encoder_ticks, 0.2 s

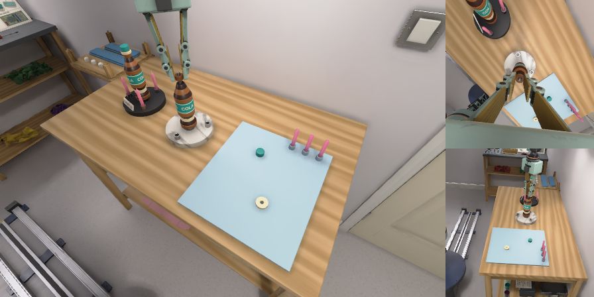R joints -10 33 102 0 45 144, 771 126 245, 0 0 -100, 71 -71 -1, 24. Torso joints 151. Camera 365 -294 567, 53 36 -76, 53 -85 -3
1939,2418,3212,2052,2565,3692,24,151

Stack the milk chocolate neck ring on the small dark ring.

1939,2425,3220,2052,2547,3692,14,151
